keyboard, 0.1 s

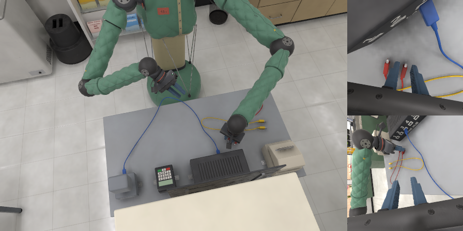R -12 1013 584, 71 62 -35, -69 70 -16, 25. L 238 1204 409, 0 100 0, -83 0 56, 24. Base. Camera 2096, -4 91 42, 100 5 0

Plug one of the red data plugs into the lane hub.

L> f4
